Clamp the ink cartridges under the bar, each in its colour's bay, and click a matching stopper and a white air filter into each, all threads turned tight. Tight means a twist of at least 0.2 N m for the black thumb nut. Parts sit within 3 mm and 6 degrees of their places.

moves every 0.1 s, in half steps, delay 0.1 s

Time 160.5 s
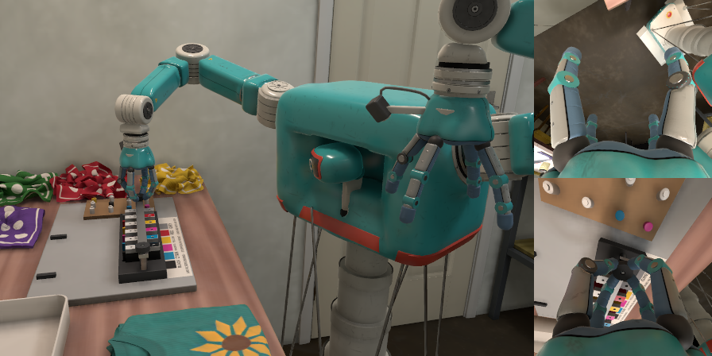C517 R424600526499600502598501478021t500482623i518500622m500516622r484500623e450524589 L556547381501600500437501577126t500573623i573500623m500427623r427500623e622514366

R500498503500546500500
R500498503500546500500
R499498502500548500500i478501487m500479488r524501486
R499498502500548500500
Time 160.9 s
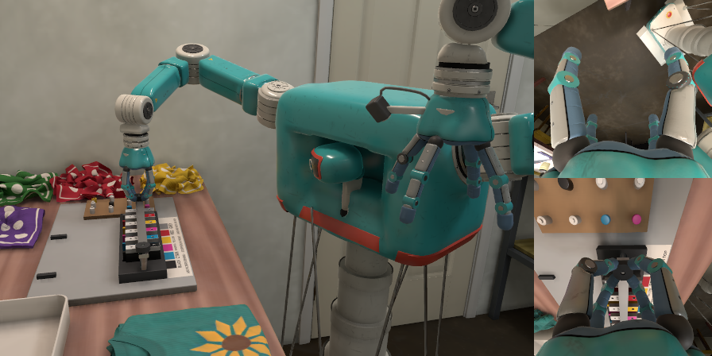C517 R424600526499600502585502447021t500482623i518500622m500516622r484500623e450524589 L556547381501600500437501577126t500573623i573500623m500427623r427500623e622514366

R500498503500546500500i478501487r523501486
R500498503500548500500i478501487r524501486
R500498503500548500500i478501488r524501486
R502498501500548500500i478501488m499479489r523501486
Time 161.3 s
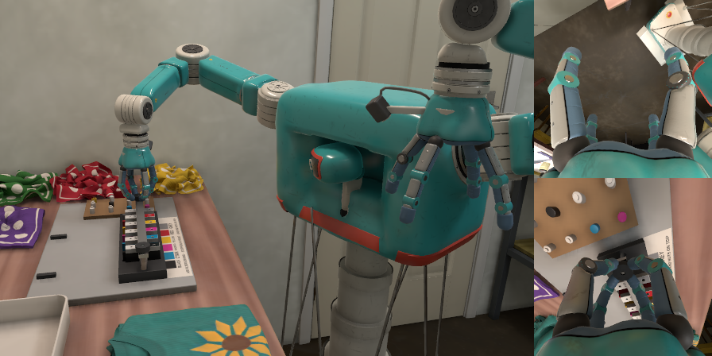C517 R424600526499600502562502421021t500483623i518500622m500517622r484500623e450524589 L556547381501600500437501577126t500573623i573500623m500427623r427500623e622514366

R502498501501546498500i478501488r524501486
R502498501501536498500i478502488m499479488r524502486
R502498501500526500500i478502488m499478488r524502486
R502498501500520500500i477502487m499479488r524502486
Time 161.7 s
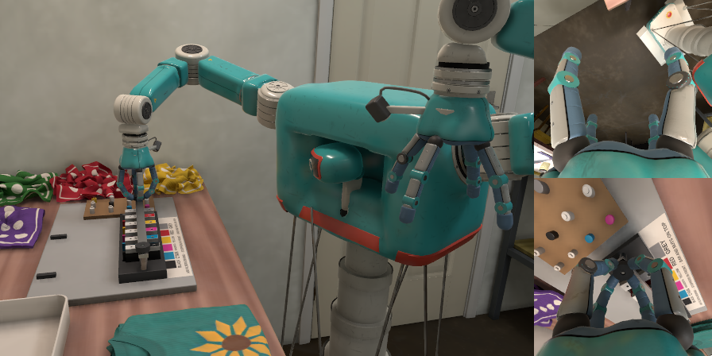C517 R423600526500600502538502408021t500482623i518500623m500517623r483500623e450524588 L556547381501600500437501577126t500573623i573500623m500427623r427500623e622514366

R502498501500492500500i477502487m499479488r524502486
Ri477502487m499479488r524502486
Ri478502488m499478488r524502486
Ri478502488m499478488r524502486
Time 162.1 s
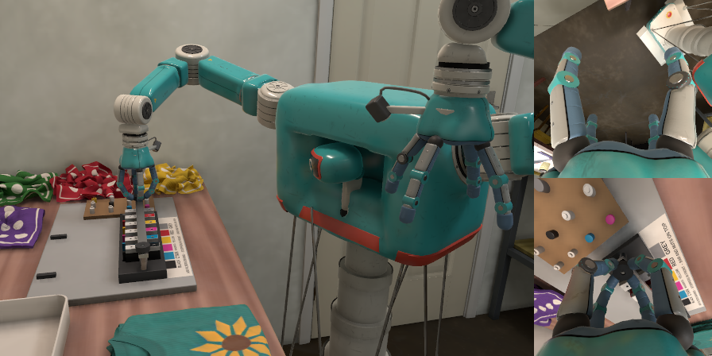C517 R423600526500600502541502409021t500483623i518500623m500517623r483500623e450524589 L556547381501600500437501577126t500573623i573500623m500427623r427500623e622514366

Ri478502488m499478488r524502486
R502498501500500500500t500509496i488501495m500489495r513501494
R502498501500492500500t500501500i499500500m500499500r501500500
R502498501500490500500t500498500i501500500m500501500r499500500
Rt500497500i503500500m500502500r498500500
Rt500497499i504500499m500503499r497500499
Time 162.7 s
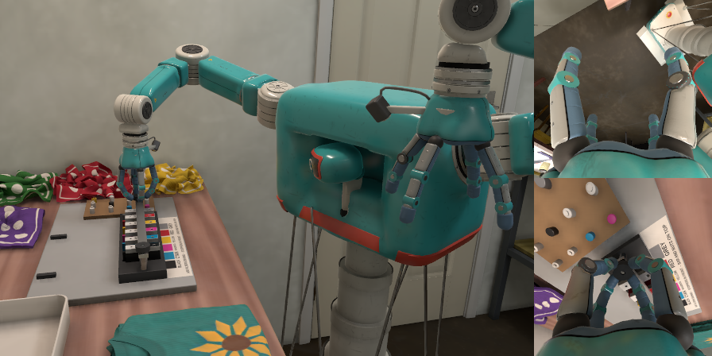C517 R424600526500600502545502411024t500481623i519500623m500518623r482500623e450524589 L556547381501600500437501577126t500573623i573500623m500427623r427500623e622514366

R500498500500500500500t500496500i505500500m500505500r494500500
Rm500505500r494500500
Rr496500500
Rt500499500
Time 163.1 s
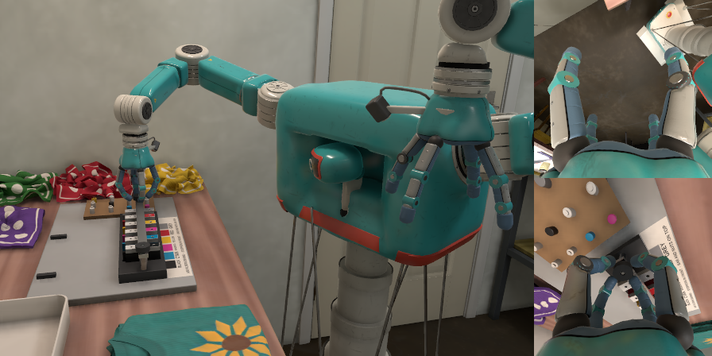C517 R424600526500600503545502411032t500477623i524500623m500523623r477500623e450524588 L556547381501600500437501577126t500573623i573500623m500427623r427500623e622514366

Rt500499500
R500496500
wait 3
R502484501
R498470503500496500500
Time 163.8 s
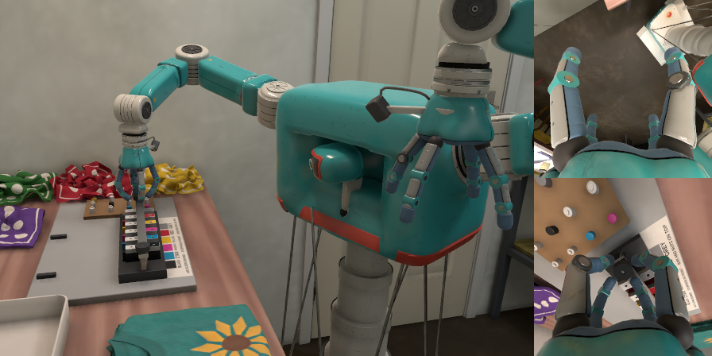C517 R423600526500600502545502411036t500475623i524500623m500524623r475500623e450524588 L556547381501600500437501577126t500573623i573500623m500427623r427500623e622514366

R482468512500476500500
R466472520499454502500
R455482525499442502500
R456492528502444501500
